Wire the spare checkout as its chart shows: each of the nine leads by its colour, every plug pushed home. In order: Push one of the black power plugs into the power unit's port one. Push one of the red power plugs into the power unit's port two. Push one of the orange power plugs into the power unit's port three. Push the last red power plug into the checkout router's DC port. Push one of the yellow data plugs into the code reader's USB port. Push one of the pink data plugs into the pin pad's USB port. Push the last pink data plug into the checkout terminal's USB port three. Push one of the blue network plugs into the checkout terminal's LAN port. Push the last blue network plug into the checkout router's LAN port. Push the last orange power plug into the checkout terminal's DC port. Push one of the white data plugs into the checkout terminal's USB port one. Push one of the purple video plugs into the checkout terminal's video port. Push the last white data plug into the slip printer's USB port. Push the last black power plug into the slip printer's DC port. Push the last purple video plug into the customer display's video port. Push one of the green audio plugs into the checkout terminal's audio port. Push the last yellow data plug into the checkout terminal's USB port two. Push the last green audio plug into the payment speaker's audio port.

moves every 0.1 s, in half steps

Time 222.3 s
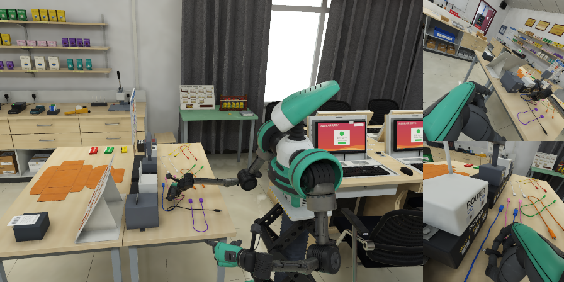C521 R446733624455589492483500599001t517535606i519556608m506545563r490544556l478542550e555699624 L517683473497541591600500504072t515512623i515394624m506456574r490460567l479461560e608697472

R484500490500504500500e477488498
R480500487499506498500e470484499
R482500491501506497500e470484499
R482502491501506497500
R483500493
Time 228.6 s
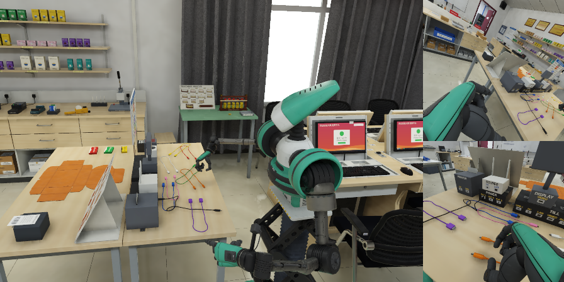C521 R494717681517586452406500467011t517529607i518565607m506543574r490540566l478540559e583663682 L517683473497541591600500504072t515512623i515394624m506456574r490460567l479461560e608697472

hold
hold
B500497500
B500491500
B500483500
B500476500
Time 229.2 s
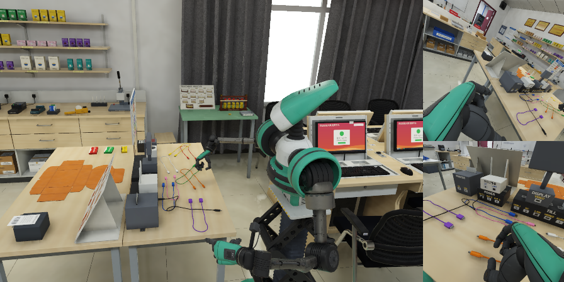C521 R494717686517586452406500467011t517529607i518565607m506543574r490540566l478540559e582663685 L516684477497540591600500504072t515512623i515394624m506456574r490460567l479461560e607697475

B500469500
B500463499
B500458499
B500453500
B500449500
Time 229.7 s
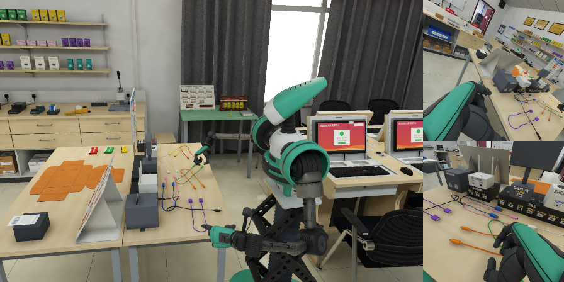C521 R490717707517586452406500467011t517529607i518565607m506543574r490540566l478540559e579663704 L512684498497540591600500504072t515512623i515394624m506456574r490460567l479461560e604697494

B500445499
B500442499
B500441500
B500441500
B500441499
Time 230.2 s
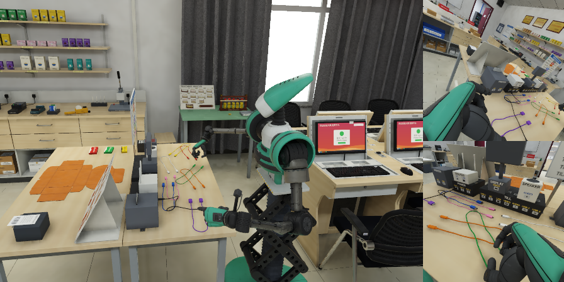C521 R485717737517586452406500467011t517529607i518565607m506543574r490540566l478540559e574663734 L507683529497541591600500503072t515512623i515394624m506456574r490460567l479461560e598697524

B500442499
B500445499
B500449500
B500453500
B500458500
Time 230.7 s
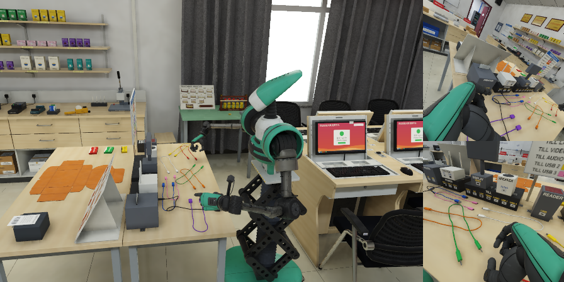C521 R481717762517586451405500467011t517529607i518565607m506543574r490540566l478540559e569663761 L502683553497541591600500503072t515512623i515394624m506456574r490460567l479461560e593697551

B500463499
B500470499
B500476500
B500484500
B500491500
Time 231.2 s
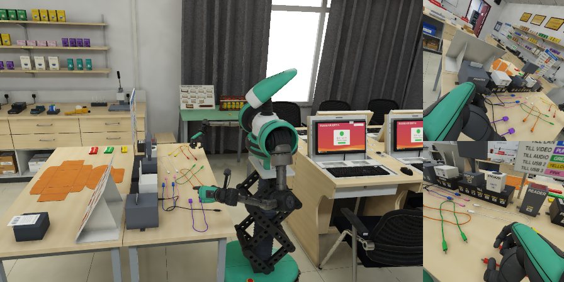C521 R479718777517586451405500468011t517529607i518565607m506543574r490540566l478540559e567663776 L499683569497541591600500503072t515512623i515394624m506456574r490460567l479461560e591697566

hold
hold
hold
hold
hold
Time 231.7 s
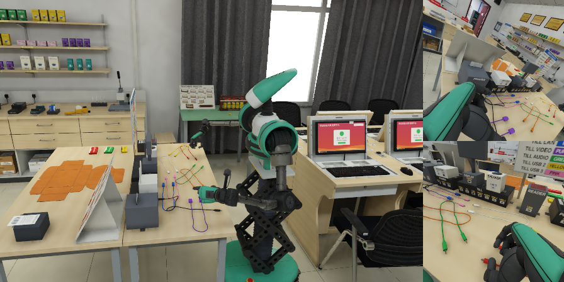C521 R478717777517586452405500467011t517529607i518565607m506543574r490540566l478540559e567663776 L499683568497541591600500503072t515512623i515394624m506456574r490460567l479461560e590697566

hold
hold
hold
R498510496i500501500
R497522493
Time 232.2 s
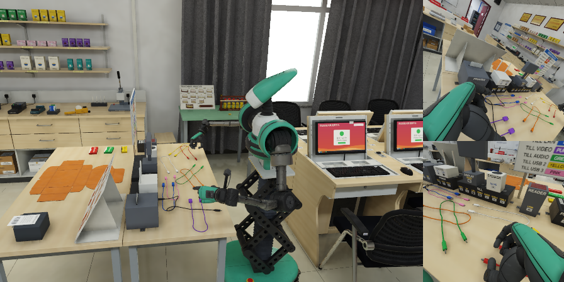C521 R478719776517586451405500467011t517529607i518565607m506543574r490540566l478540559e567664776 L499683568497541591600500503072t515512623i515394624m506456574r490460567l479461560e590697566

R496538491500498500500
R497552490
R496558491500498500500
R497554495
R498540496
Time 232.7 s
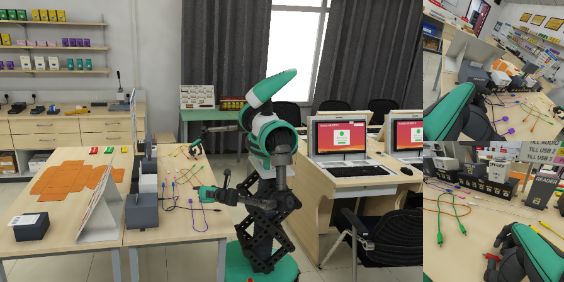C521 R477730774518586451406500466011t517529607i518566607m506543574r490540566l478540559e563669773 L499683568497541591600500503072t515512623i515394624m506456574r490460567l479461560e590697566

R501526497
R500512500
hold
R500500500
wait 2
R500504500500498500500
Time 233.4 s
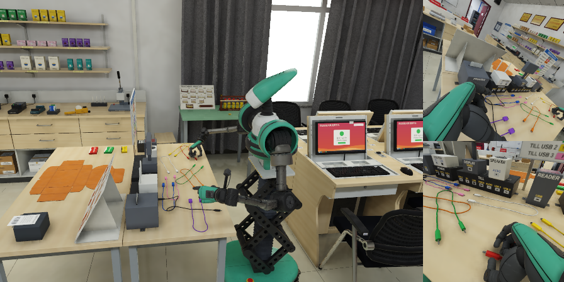C521 R477734774518586452406500466011t517529607i518566607m506543574r490540566l478540559e562670772 L499683568497541591600500503072t515512623i515394624m506456574r490460567l479461560e590697566

R500508500500496500500
R500512500
R500512500
R500510500
R501508502
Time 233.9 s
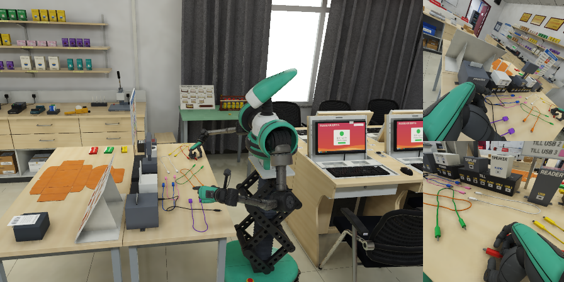C521 R477737774519586452407500464011t517529607i518566607m506543574r490540566l478540559e560671771 L499683568497541591600500503072t515512623i515394624m506456574r490460567l479461560e590697566

R500506500
R500506500
R500506500
R500508500
R500500500
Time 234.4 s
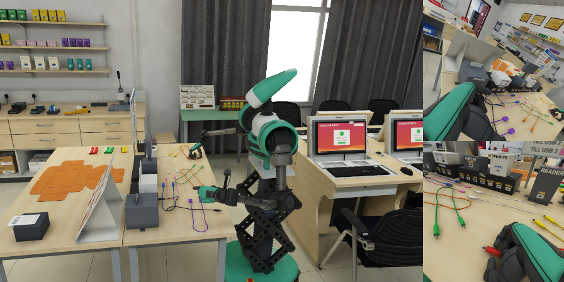C521 R477738774518586452407500464011t518529606i518566607m506543574r490540566l478540559e559672771 L499683568497541591600500503072t515512623i515394624m506456574r490460567l479461560e590697566

hold
hold
hold
Rm500500501
hold
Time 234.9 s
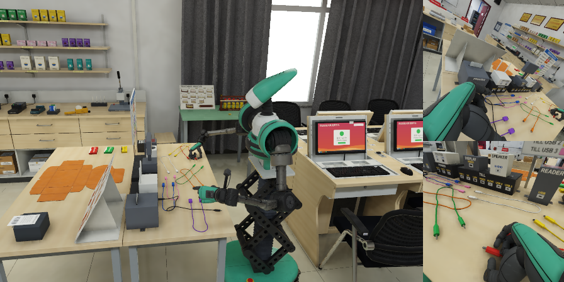C521 R477738774518586452407500464011t517529606i518566607m506543574r490540566l478540559e559672771 L499683568497541591600500503072t515512623i515394624m506456574r490460567l479461560e590697566

Rt500502500i500498500
Rt500505500i500495500
hold
Ri500495500
Ri500495500
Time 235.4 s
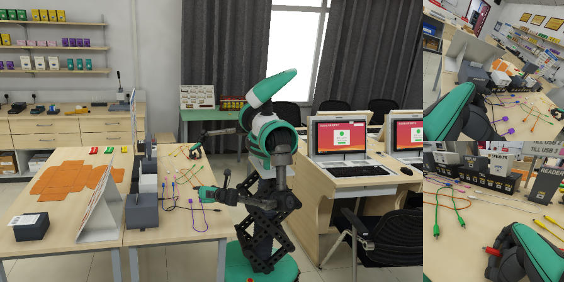C521 R477738774518586452407500464004t517533606i518561608m506543574r490540566l478540559e559672771 L499683568497541591600500503072t515512623i515394624m506456574r490460567l479461560e590697566

Rt500501500
Rt500502500
Rt500501499i500498499
Rt501508495i502491495m500500497r500500498l501500499
Rt502514491i503485490r500500497l501500497
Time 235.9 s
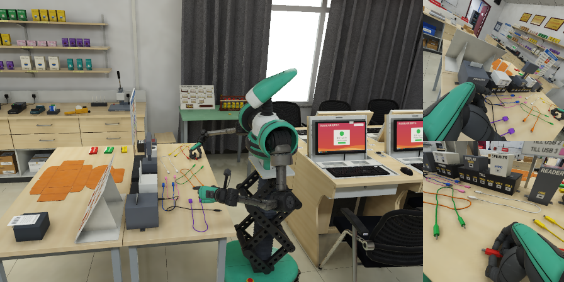C521 R477738774518586452407500464001t517535606i518557607m506543574r490540565l478540559e559672771 L499683568497541591600500503072t515512623i515394624m506456574r490460567l479461560e590697566

Rt503517490i504484489m500500497
Rt502516491i503484491m500500497r500500497
Rt501512494i502488494m500500497r500500497l501501498
Rt500507497i501492497m500500497l501501498
Rm500500497r500500497l500500498
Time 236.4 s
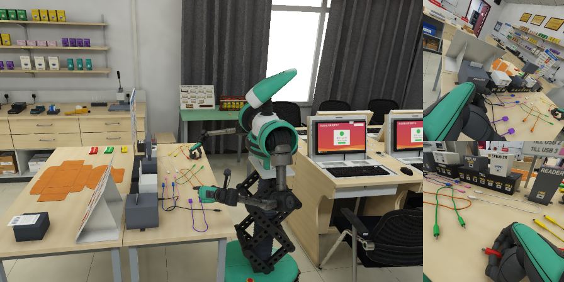C521 R477738774518586452407500464000t518535606i519556608m507543569r490540561l479540555e559672771 L499683568497541591600500503072t515512623i515394624m506456574r490460567l479461560e590697566

Rm500500497l500500498
R500498500t501508496i502492496m500500497r500501497l500500498
R500494500
R500490500m500501497l500501498
R500480496
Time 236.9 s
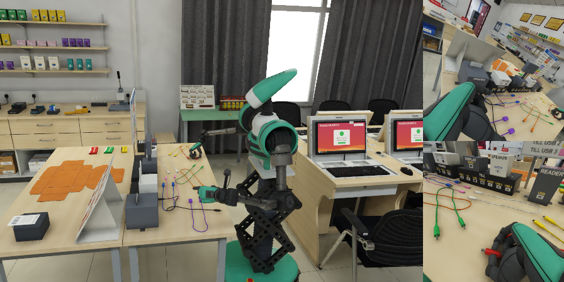C521 R477738774518586452407500465000t518535606i520556608m507544565r490541558l479540552e560672771 L499683568497541591600500503072t515512623i515394624m506456574r490460567l479461560e590697566

R499472489500502500500r499501499
R498462472500506500500
R497456453497510499500
R494452427496516500500t501509495i501491495m500501500r500502499
R492452406496520500500t501511494i501490494
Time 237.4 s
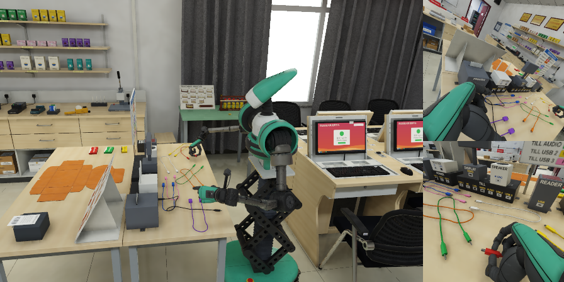C521 R476728765515585450404500471001t518535606i520556608m507545563r490542556l478541551e568669773 L499683568497541591600500503072t515512623i515394624m506456574r490460567l479461560e590697566

R489452390496524500500t501513493i501488492
R490452383495526498500t502515492i502486491e538486506
R488450379495526498500t502516490i502485489e527480509
R488450379496526500500t502518489i502483488e512478510
R488450379494526501500e498480510
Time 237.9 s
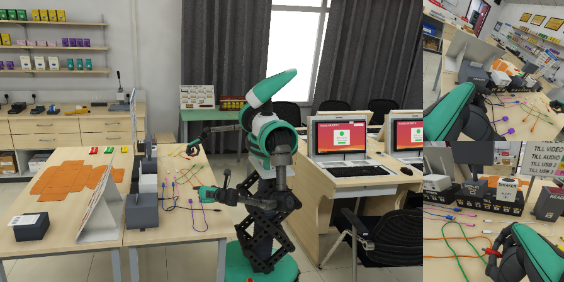C521 R472715735504584446400500493001t518535606i519556608m507545563r490543556l478541551e577665775 L499683568497541591600500503072t515512623i515394624m506456574r490460567l479461560e590697566

R490452378494526501500
R490452378494526501500
R488452379494528501500
R488452379496528500500
R487450382496528500500e435566458
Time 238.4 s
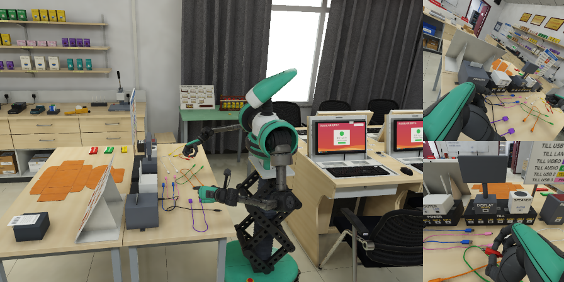C521 R468703703490581443401500517001t518535606i519556608m507545563r490543556l478541551e568667774 L499683568497541591600500503072t515512623i515394624m506456574r490460567l479461560e590697566

R485450383494528501500
R486450380495528503500
R486452380497526504500
R488452384497524504500
R490456396496522502500
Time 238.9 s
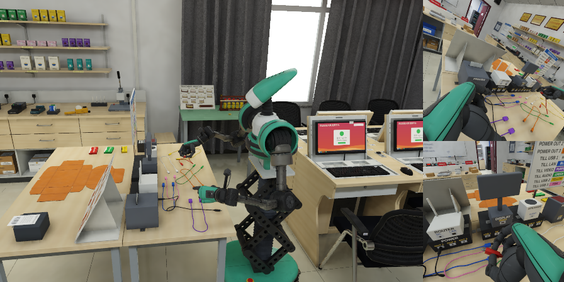C521 R464690673475579444408500540001t518535606i519556608m507545563r490543556l478541551e547688752 L499684568497541591600500503072t515512623i515394624m506456574r490460567l479461560e591697566

R493464412496518502500
R495474440498512501500
R497484461498508501500t502516490i503484489l500501500e468504458
R498492483t502514492i502486491e481500480
Rt501510495i501490494m500500499r500500499l500501499e495500494
